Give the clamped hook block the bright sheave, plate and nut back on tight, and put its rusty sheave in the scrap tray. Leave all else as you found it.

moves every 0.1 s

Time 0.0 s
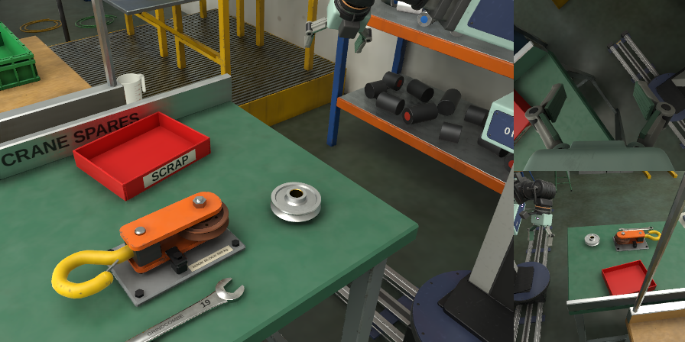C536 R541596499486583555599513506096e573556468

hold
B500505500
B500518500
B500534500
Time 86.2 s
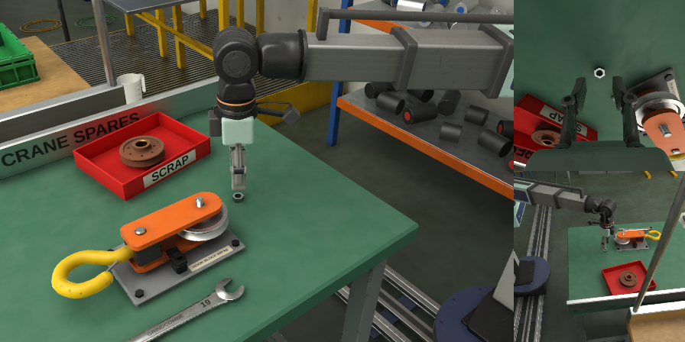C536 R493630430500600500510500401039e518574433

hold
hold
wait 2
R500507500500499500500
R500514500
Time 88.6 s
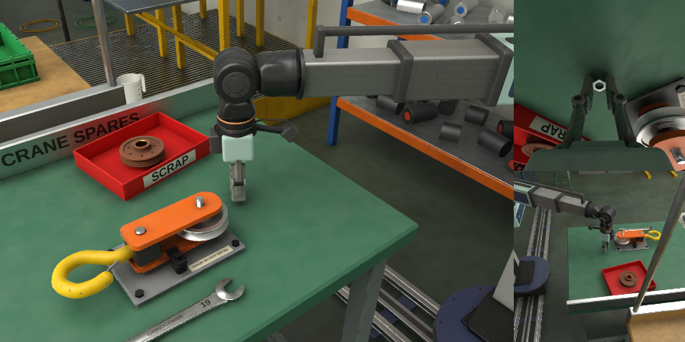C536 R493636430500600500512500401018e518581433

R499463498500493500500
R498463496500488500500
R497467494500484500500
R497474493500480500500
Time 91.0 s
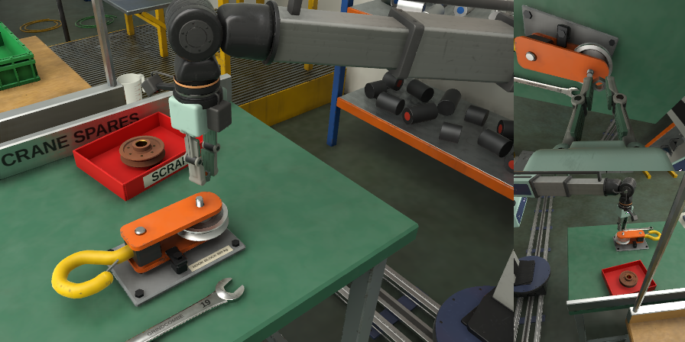C536 R481611406500600500548500588018e505557412

R493508487500460500500
R495512491500472500500
R497515495499482500500
R499512498499490500500
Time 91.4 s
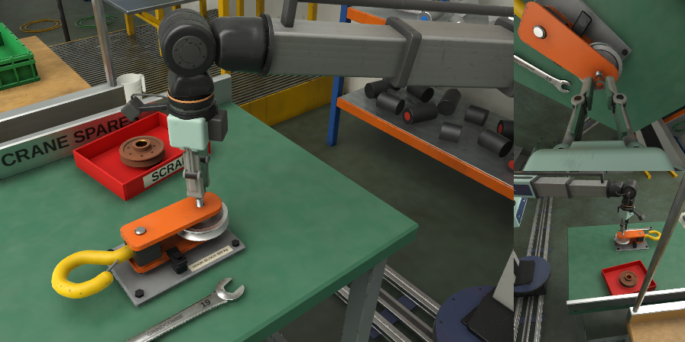C536 R479615403500600500517500598018e503560409

hold
R500502500500499500500
hold
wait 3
R500502500
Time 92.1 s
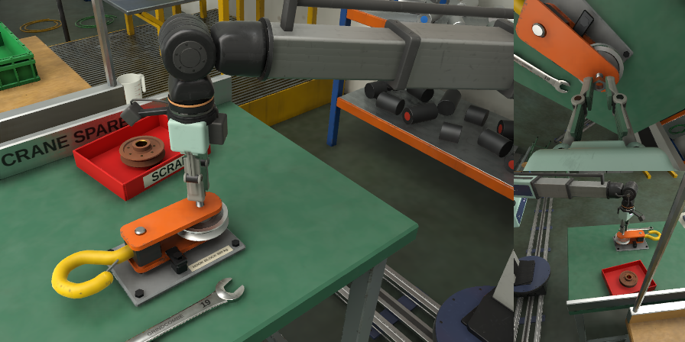C536 R479616403500600500515500599018e503562409

R500504500
R500505500
R500505500
R500505500
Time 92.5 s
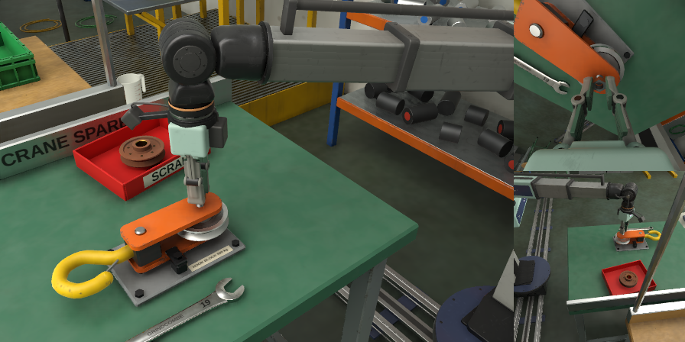C536 R479617403500600500515500599018e503563409

R500505500
R500504500
R500504500
hold
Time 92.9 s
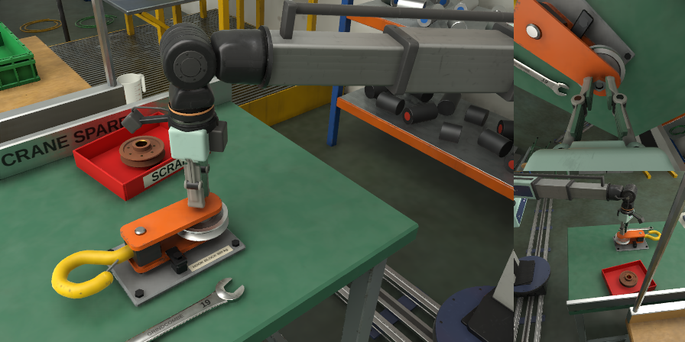C536 R479619403500600500515500599018e503564409

hold
R500501500500522500500
R500501500500544500500
R500501500500561500500
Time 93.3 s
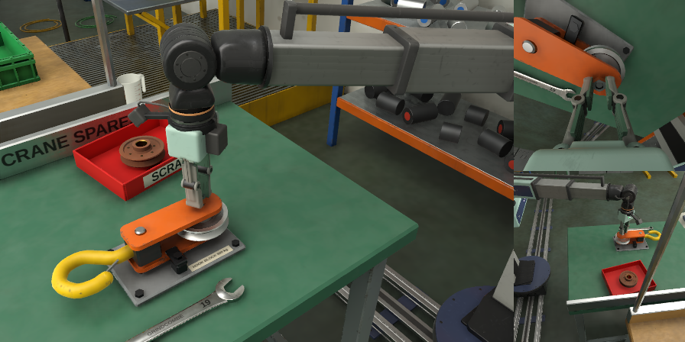C536 R479619403500600500543500590018e503564409

R500501500500567500500
R500501500500569500500
R500501500500569500500
R500501500500569500500
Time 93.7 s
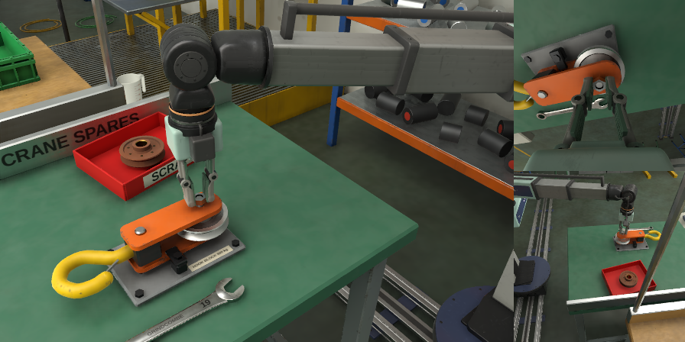C536 R479619403500600500595500532018e503564409

R500501500500569500500
R500501500500569500500
R500501500500569500500
R500501500500569500500
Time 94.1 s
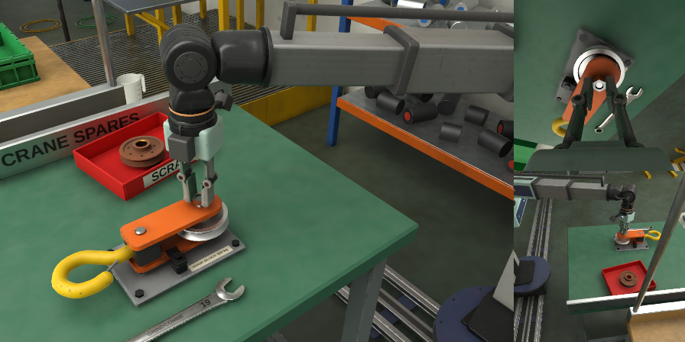C536 R479619403500600500588500453018e503564409

R500501500500569500500
R500501500500569500500
R500501500500569500500
R500501500500568500500
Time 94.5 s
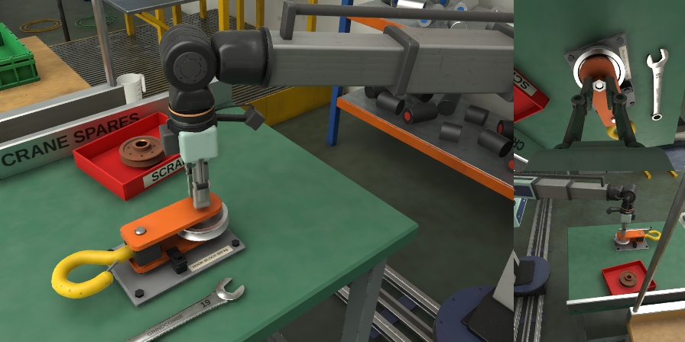C536 R479619403500600500527500404018e503564409

R500501500500568500500
R500500500500569500500
R500500500500569500500
R500500500500569500500
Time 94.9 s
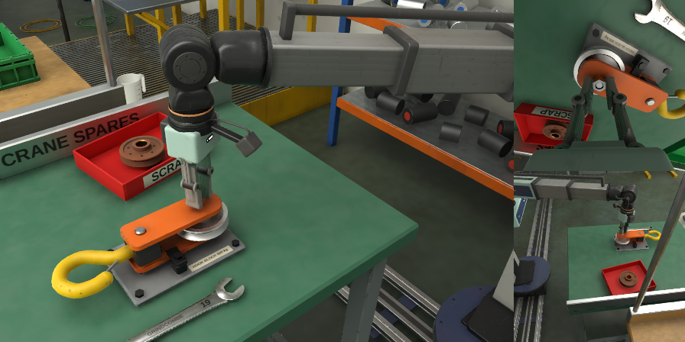C536 R479619403500600500450500413018e503564409

R500500500500569501500
R500500500500569501500
R500500500500569500500
R500500500500569500500
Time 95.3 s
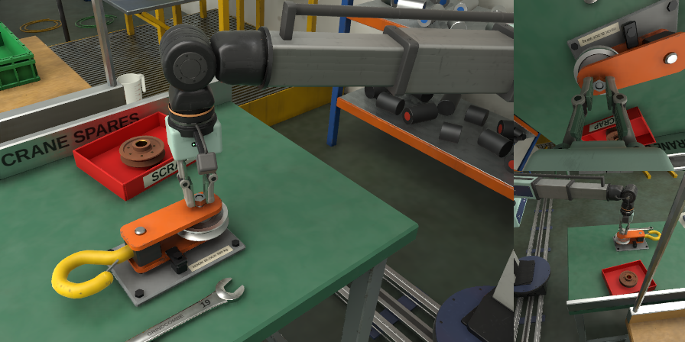C536 R479619403500600500403500476018e503565409

R500500500500569500500
R500500500500568500500
R500500500500565500500
R500500500500546500500
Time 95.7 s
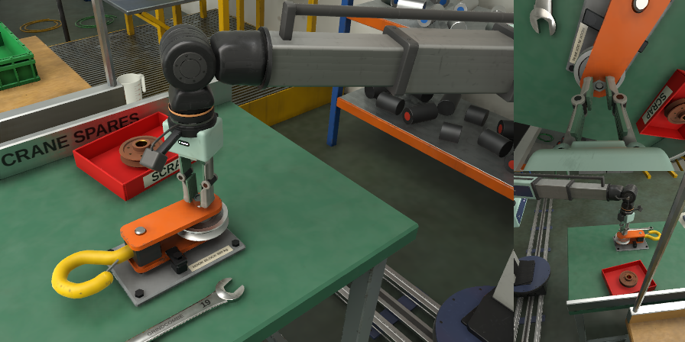C536 R479619403500600500414500551018e503565409

R500500500500525500500
hold
hold
hold
hold
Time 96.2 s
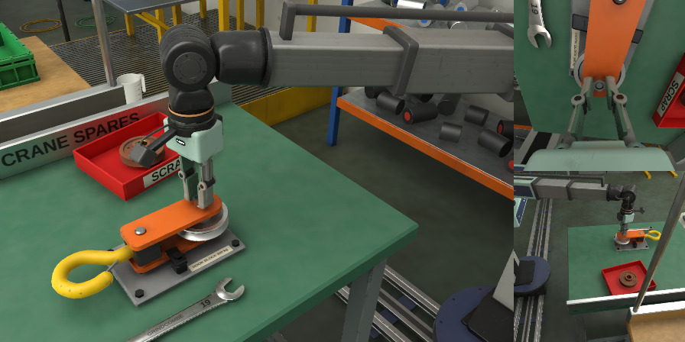C536 R479619403500600500422500562018e503565409

R500500500500500500510
hold
hold
hold
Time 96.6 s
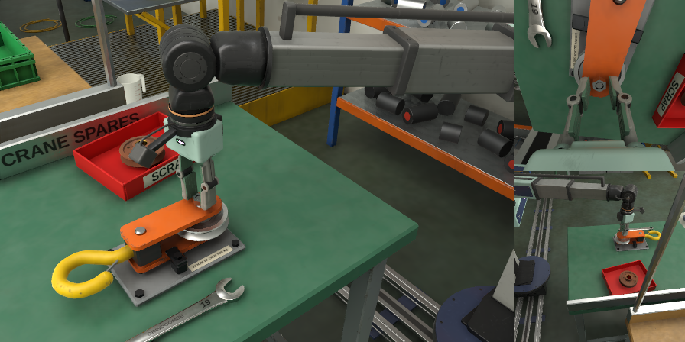C536 R479619403500600500422500562028e503565409

R500500500500488500500
R500500500500467500500
R500500500500447500500
R500500500500437500500
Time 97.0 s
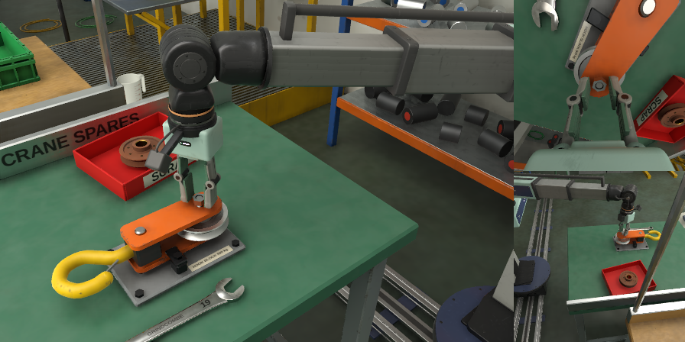C536 R479619403500600500407500536028e503565409

R500500500500433500500
R500500500500432500500
R500500500500431500500
R500500500500431500500
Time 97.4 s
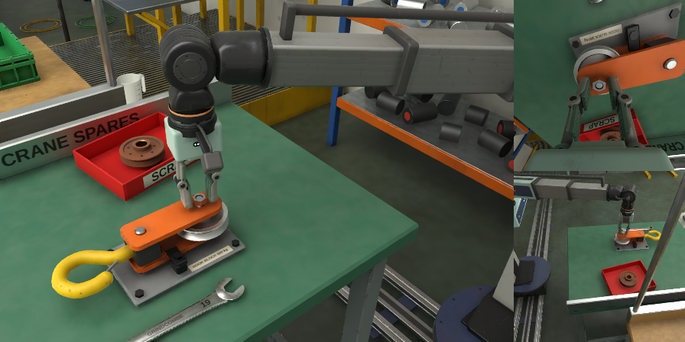C536 R479619403500600500413500450028e503565409

R500500500500431500500
R500500500500431500500
R500500500500431500500
R500500500500431500500
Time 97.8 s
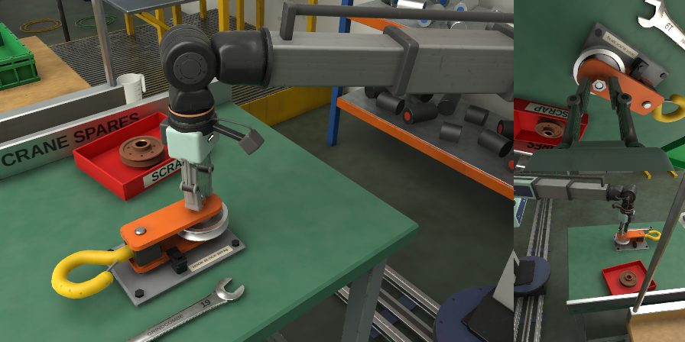C536 R479619403500600500476500403028e503565409

R500500500500431500500
R500500500500431500500
R500500500500432500500
R500500500500432500500
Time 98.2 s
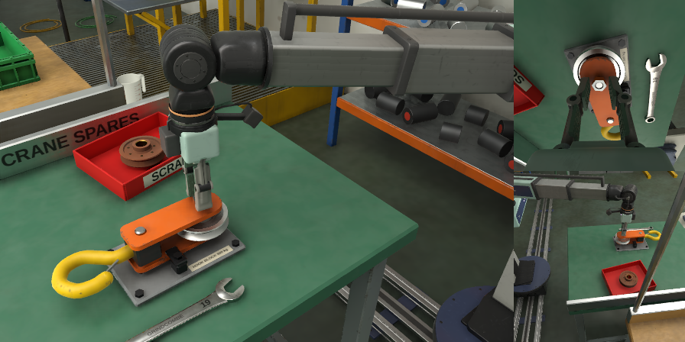C536 R479619403500600500553500415028e503565409

R500500500500431500500
R500500500500431500500
R500500500500431500500
R500500500500431500500
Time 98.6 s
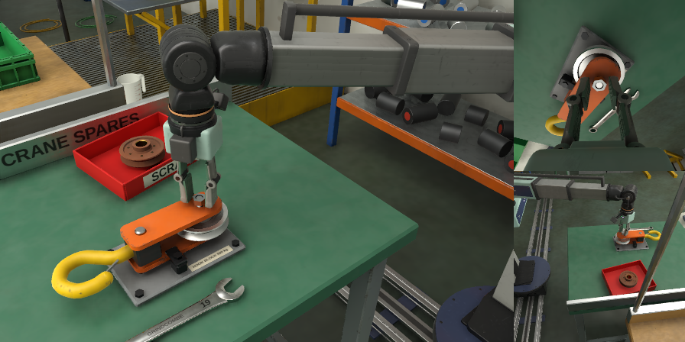C536 R479619403500600500598500480028e503565409

R500500500500431500500
R500500500500431500500
R500500500500432500500
R500500500500432500500
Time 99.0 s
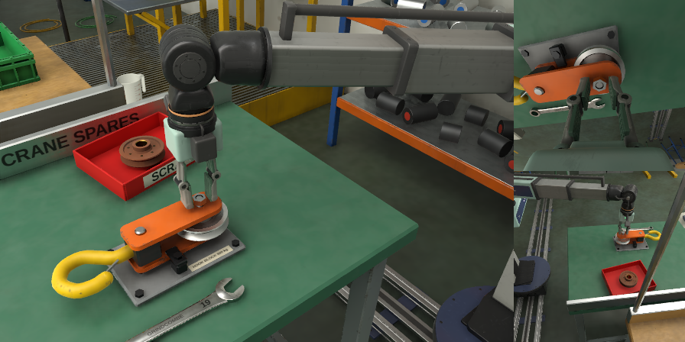C536 R479619403500600500582500557028e503565409

R500500500500431500500
R500500500500431500500
R500500500500443500500
R500500500500465500500
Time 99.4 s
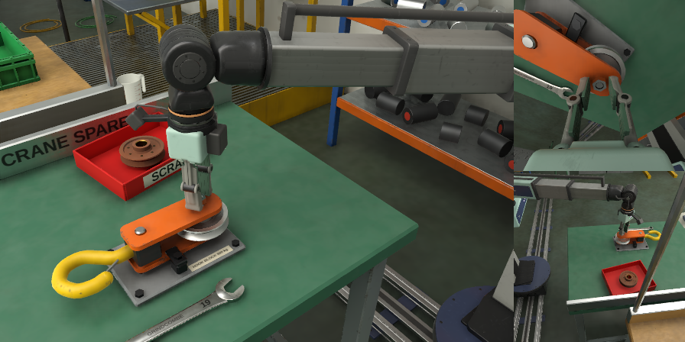C536 R479619403500600500523500597028e503565409

R500500500500484500500
hold
R500500500500499500481
hold
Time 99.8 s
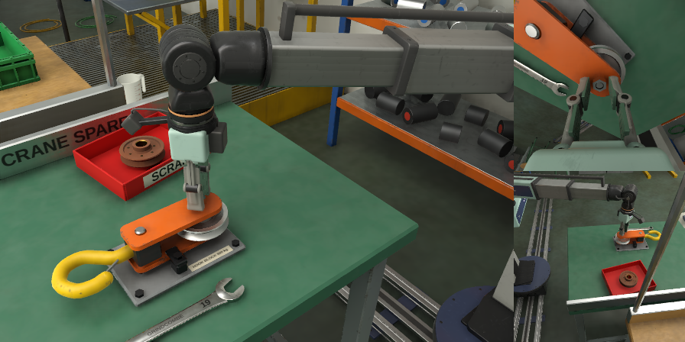C536 R479619403500600500515500599028e503565409

hold
hold
hold
hold
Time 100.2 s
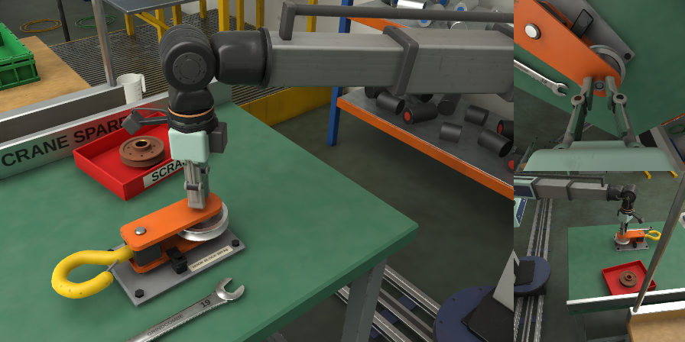C536 R479619403500600500515500599018e503565409

R500500500500512501500
R500500500500533501500
R500500500500553500500
R500500500500564500500
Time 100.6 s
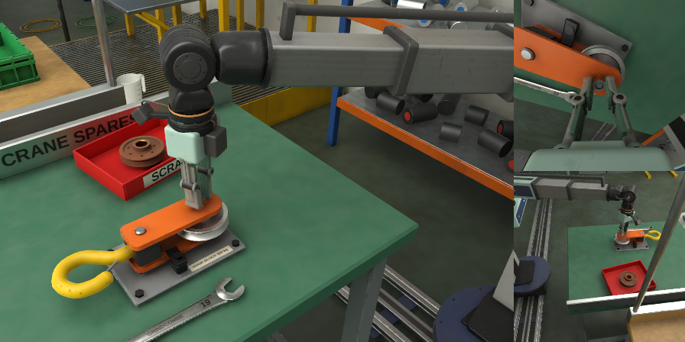C536 R479619403500600500552500585018e503565409

R500500500500567500500
R500500500500568500500
R500500500500569500500
R500500500500569500500
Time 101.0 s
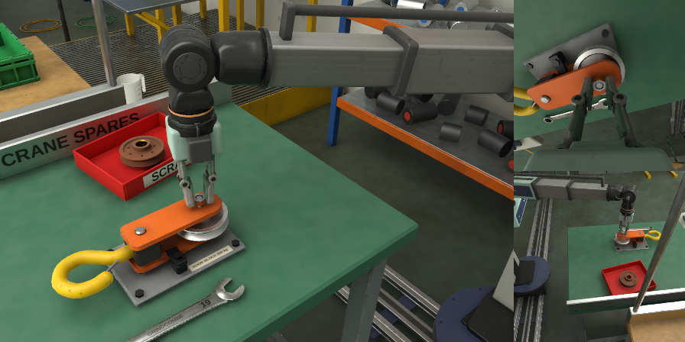C536 R479619403500600500598500522018e503565409

R500500500500569500500
R500500500500569500500
R500500500500569500500
R500500500500569500500
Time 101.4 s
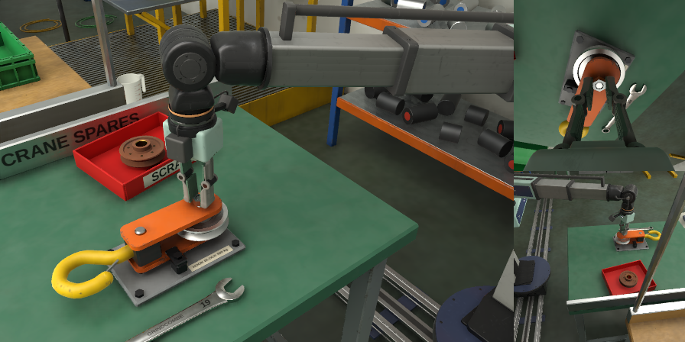C536 R479619403500600500583500445018e503565409

R500500500500569500500
R500500500500569500500
R500500500500569500500
R500500500500569500500
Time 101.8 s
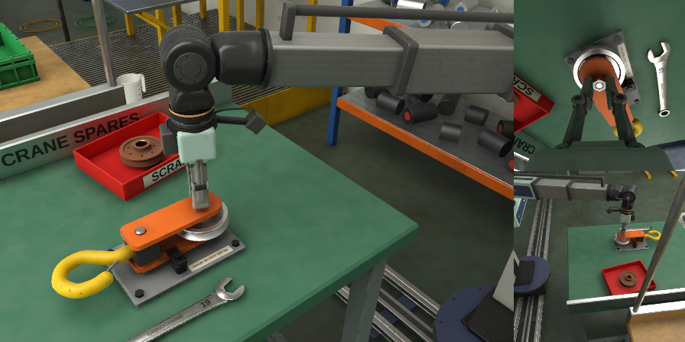C536 R479619403500600500518500402018e503565409

R500500500500569500500
R500500500500569500500
R500500500500569500500
R500500500500569500500
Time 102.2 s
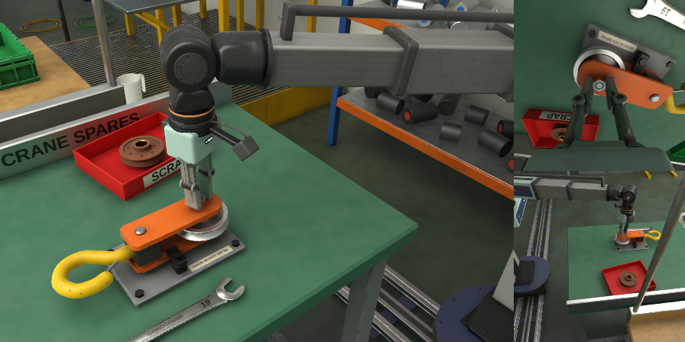C536 R479619403500600500441500419018e503565409

R500500500500568500500
R500500500500568500500
R500500500500569500500
R500500500500569500500
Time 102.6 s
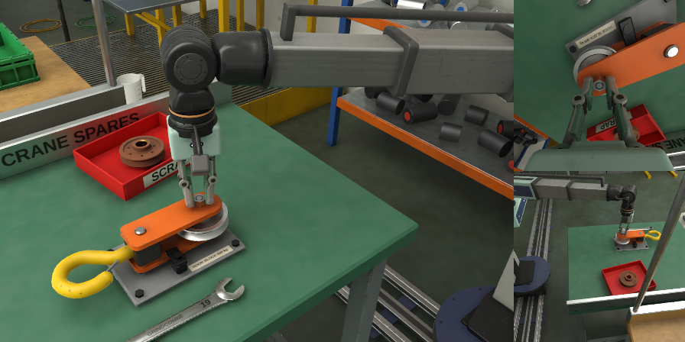C536 R479619403500600500401500486018e503565409

R500500500500569500500
R500500500500569500500
R500500500500557500500
R500500500500535500500
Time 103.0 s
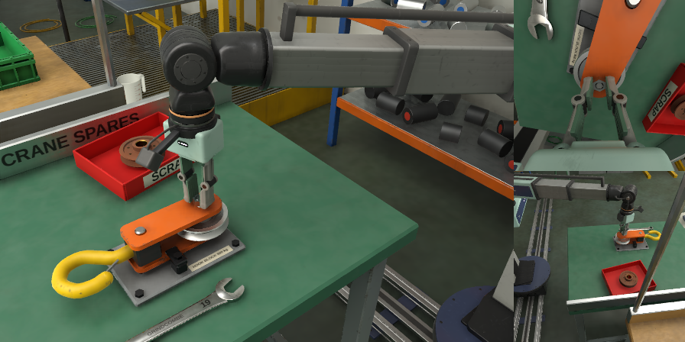C536 R479620403500600500417500556018e503565409

R500500500500516500500
hold
hold
hold
R500500500500500500510
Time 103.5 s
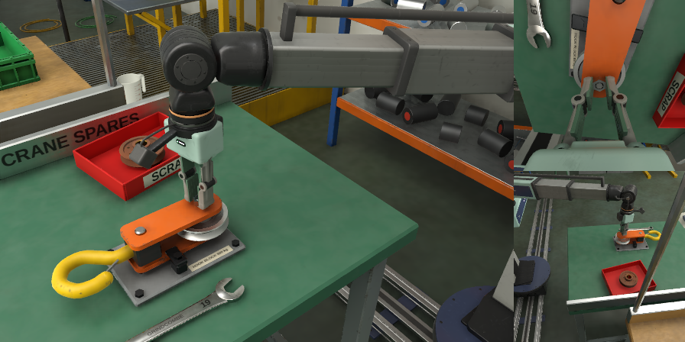C536 R479620403500600500422500563018e503565409

hold
hold
hold
R500500500500496500500
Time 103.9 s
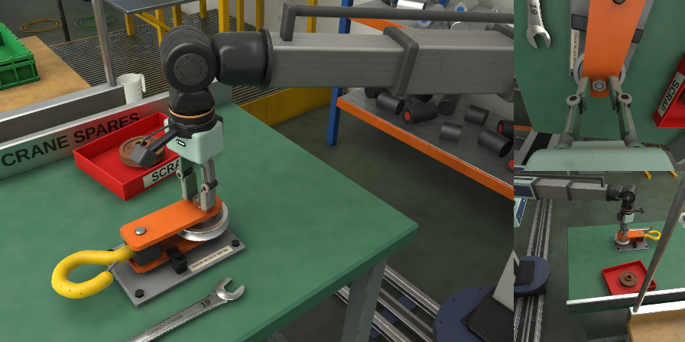C536 R479620403500600500422500563028e503565409

R500500500500477500500
R500500500500456500500
R500500500500441500500
R500500500500434500500
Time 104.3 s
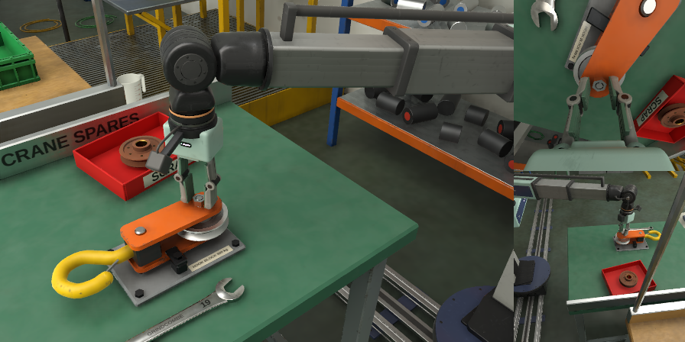C536 R479620403500600500404500527028e503565409

R500500500500432500500
R500500500500431500500
R500500500500431500500
R500500500500431500500
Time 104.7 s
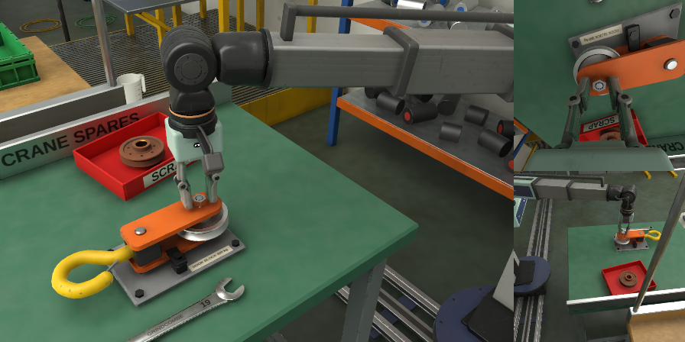C536 R479620403500600500413500450028e503565409

R500500500500431500500
R500500500500431500500
R500500500500432500500
R500500500501432500500
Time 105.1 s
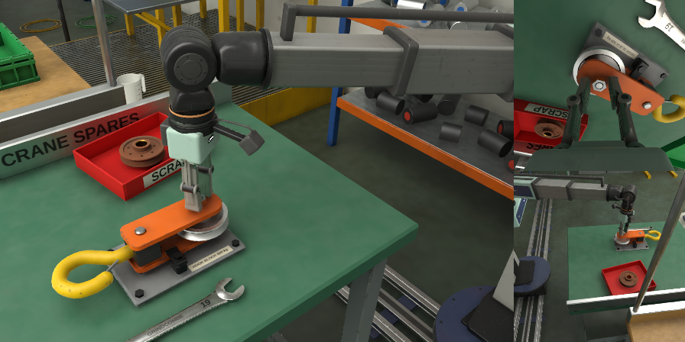C536 R479620403500600500476500403028e503565409

R500500500501431500500
R500500500500431500500
R500500500500431500500
R500500500500431500500
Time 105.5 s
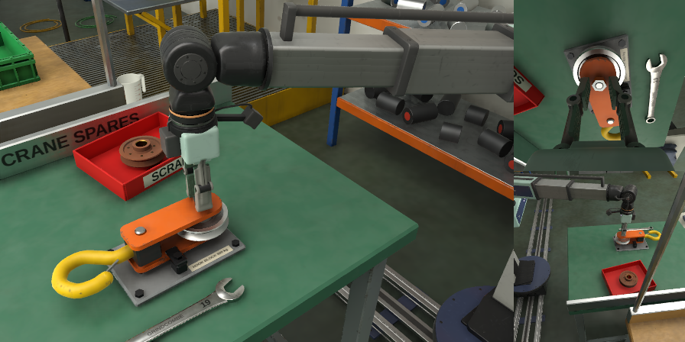C536 R479620403500600500553500415028e503565409

R500500500500431500500
R500500500500431500500
R500500500500431500500
R500500500500432500500
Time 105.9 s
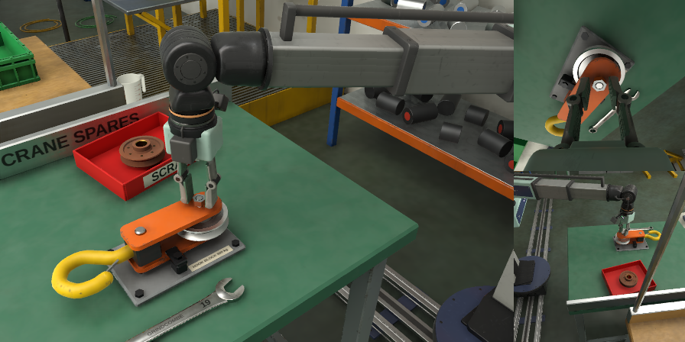C536 R479620403500600500598500480028e503565409

R500500500500432500500
R500500500500431500500
R500500500500431500500
R500500500500431500500
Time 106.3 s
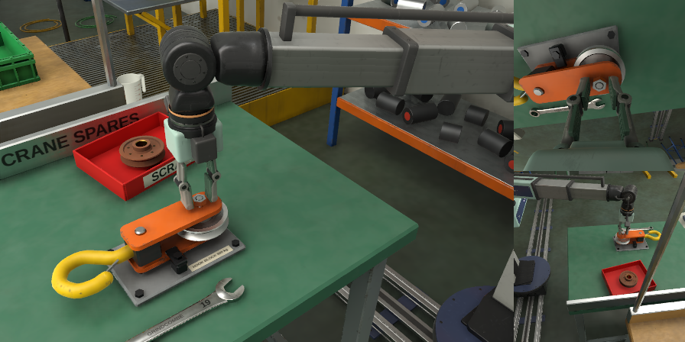C536 R479620403500600500582500557028e503565409

R500500500500431500500
R500500500500435500500
R500500500500454500500
R500500500500475500500
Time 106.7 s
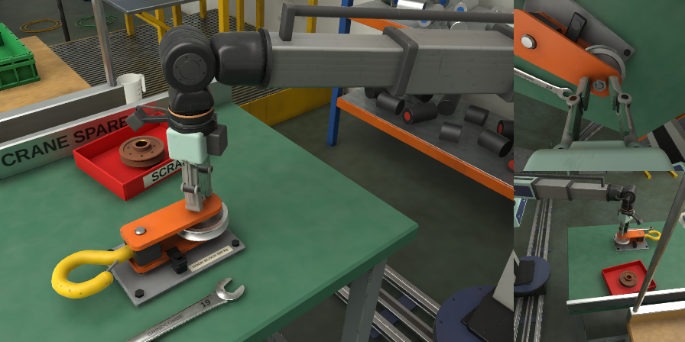C536 R479620403500600500528500596028e503565409

hold
R500500500500498501481
hold
R500499500500500500500
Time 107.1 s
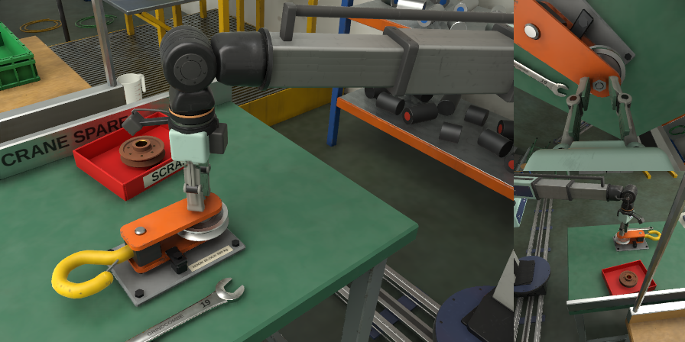C536 R479620403500600500515500599028e503565409

hold
hold
hold
R500500500500504500500
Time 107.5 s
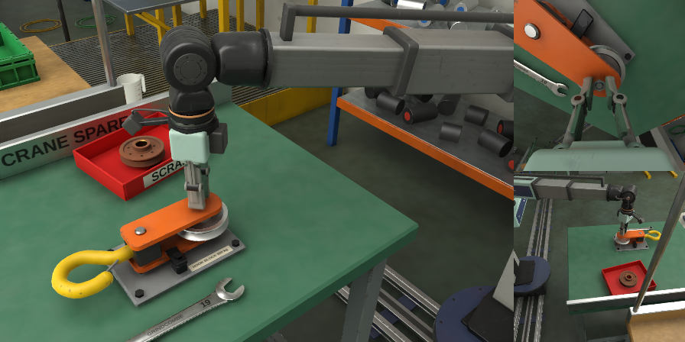C536 R479619403500600500515500599018e503565409

R500500500500522500500
R500500500500544500500
R500500500500560500500
R500500500500566500500
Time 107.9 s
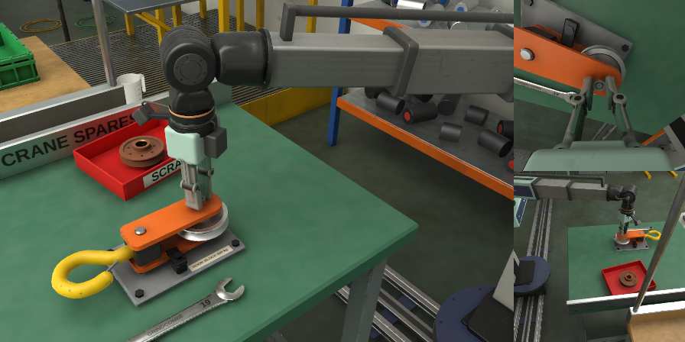C536 R479620403500600500544500590018e503565409

R500500500500568500500
R500500500500568500500
R500500500500569500500
R500500500500569500500
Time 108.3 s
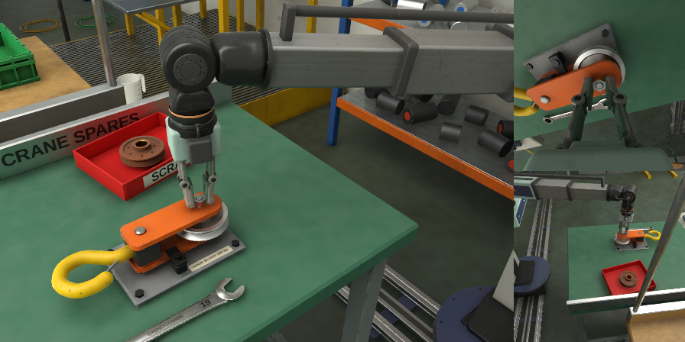C536 R479620403500600500598500522018e503565409

R500500500500569500500
R500500500500569500500
R500500500500569500500
R500500500500569500500
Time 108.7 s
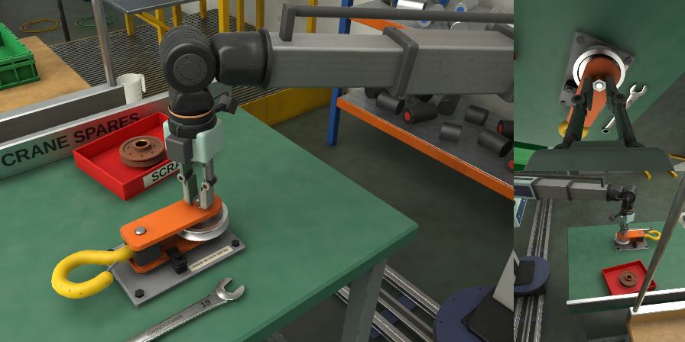C536 R479620403500600500583500445018e503565409

R500500500500569500500
R500500500500569500500
R500500500500569500500
R500500500500569500500
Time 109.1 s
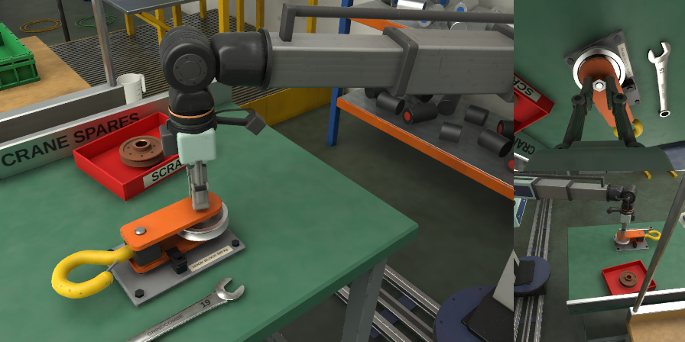C536 R479620403500600500518500402018e503565409

R500500500500569500500
R500500500500568500500
R500500500500568500500
R500500500500569500500
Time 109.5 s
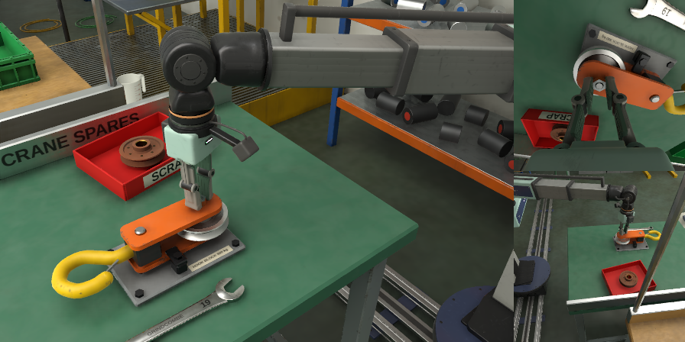C536 R479620403500600500442500419018e503565409

R500500500500569500500
R500500500500569500500
R500500500500569500500
R500500500500569500500
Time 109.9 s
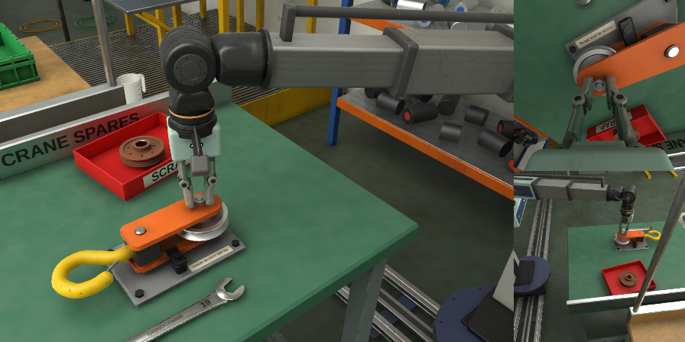C536 R479620403500600500401500486018e503565409

R500500500500569500500
R500500500500565500500
R500500500500546500500
R500500500500525500500
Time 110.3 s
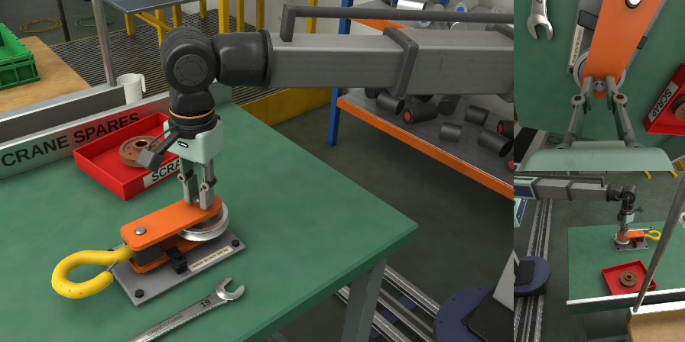C536 R479620403500600500417500556018e503565409

hold
hold
hold
hold
R500500500500500500510
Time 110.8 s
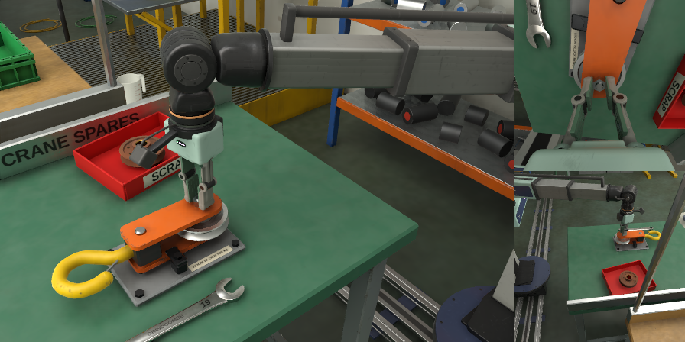C536 R479620403500600500422500563018e503565409

hold
hold
hold
hold
